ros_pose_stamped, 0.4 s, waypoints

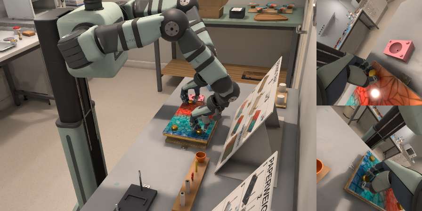R 434 -120 67, 0 -1 -100, -92 39 0, 17, tips 12 25 104, 17 55 105, 3 54 105, -10 50 103. L 383 97 67, -1 -1 -100, 92 -39 -1, 16, tips 14 -26 104, 18 -55 105, 3 -54 105, -11 -49 102. Base. Camera 497 -1035 700, -19 85 -49, 98 18 -7
right_pose: {position: {x: 0.4344, y: -0.1202, z: 0.0670}, orientation: {x: 0.554, y: -0.833, z: 0.002, w: 0.004}}
right_gripper: {position: 0.0167}
right_thumb: {thumb_x: 0.0124, thumb_y: 0.0255, thumb_z: 0.1038}
right_index: {index_x: 0.0174, index_y: 0.0552, index_z: 0.1048}
right_middle: {middle_x: 0.0029, middle_y: 0.0544, middle_z: 0.1049}
right_ring: {ring_x: -0.0103, ring_y: 0.0501, ring_z: 0.1025}
left_pose: {position: {x: 0.3834, y: 0.0970, z: 0.0669}, orientation: {x: 0.834, y: 0.552, z: -0.009, w: 0.002}}
left_gripper: {position: 0.0163}
left_thumb: {thumb_x: 0.0138, thumb_y: -0.0256, thumb_z: 0.1044}
left_index: {index_x: 0.0177, index_y: -0.0551, index_z: 0.1053}
left_middle: {middle_x: 0.0029, middle_y: -0.0538, middle_z: 0.1050}
left_ring: {ring_x: -0.0105, ring_y: -0.0492, ring_z: 0.1022}
base: {forward: 0.0000, left: 0.0000, turn_left: 0.000}

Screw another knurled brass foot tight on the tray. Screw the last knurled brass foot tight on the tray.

right_pose: {position: {x: 0.4330, y: -0.1215, z: 0.0665}, orientation: {x: 0.145, y: -0.989, z: 0.000, w: 0.001}}
right_gripper: {position: 0.0013}
right_thumb: {thumb_x: 0.0147, thumb_y: 0.0426, thumb_z: 0.0978}
right_index: {index_x: 0.0175, index_y: 0.0441, index_z: 0.1020}
right_middle: {middle_x: 0.0039, middle_y: 0.0485, middle_z: 0.1030}
right_ring: {ring_x: -0.0103, ring_y: 0.0491, ring_z: 0.1025}
left_pose: {position: {x: 0.3819, y: 0.0943, z: 0.0664}, orientation: {x: 0.989, y: 0.144, z: -0.009, w: 0.000}}
left_gripper: {position: 0.0009}
left_thumb: {thumb_x: 0.0135, thumb_y: -0.0463, thumb_z: 0.0975}
left_index: {index_x: 0.0167, index_y: -0.0421, index_z: 0.1013}
left_middle: {middle_x: 0.0041, middle_y: -0.0485, middle_z: 0.1032}
base: {forward: 0.0000, left: 0.0001, turn_left: 0.001}
